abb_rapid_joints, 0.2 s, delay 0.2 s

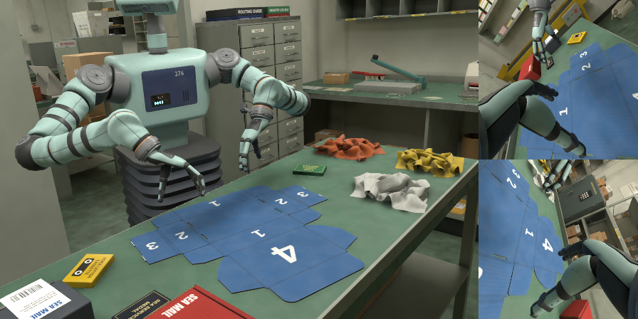R joints 42 53 -30 106 80 -71 5, 539 -195 142, 30 -6 -95, 55 82 13, 81, tips 13 -10 103, 18 89 104, 3 90 105. L joints 56 38 -40 105 91 -89 29, 478 43 152, 0 0 -100, -50 86 0, 81, tips 13 10 103, 18 -89 104, 3 -89 105. Torso joints 299. Base. Camera 1354 -522 510, -81 49 -32, 53 84 -7
T_ROB_R: MoveAbsJ [42.0,53.1,-30.0,106.5,80.2,-70.6,4.9], vmax, fine, tool0;
T_ROB_R: g_MoveTo 80.6;
T_ROB_R: Set_thumb [12.6,-10.3,103.3];
T_ROB_R: Set_index [17.8,89.0,104.3];
T_ROB_R: Set_middle [3.4,89.6,105.3];
T_ROB_L: MoveAbsJ [55.9,38.0,-40.3,105.2,90.8,-88.7,29.3], vmax, fine, tool0;
T_ROB_L: g_MoveTo 80.6;
T_ROB_L: Set_thumb [12.7,10.3,103.3];
T_ROB_L: Set_index [17.8,-89.0,104.3];
T_ROB_L: Set_middle [3.4,-89.5,105.3];
Set_torso [298.9];
Set_base [0.0,0.0,0.0];

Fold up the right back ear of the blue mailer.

T_ROB_R: MoveAbsJ [42.1,53.1,-30.0,106.7,80.1,-70.7,5.2], vmax, fine, tool0;
T_ROB_L: MoveAbsJ [55.8,38.2,-40.2,105.5,90.8,-88.7,29.4], vmax, fine, tool0;
Set_base [6.8,-17.9,-0.7];
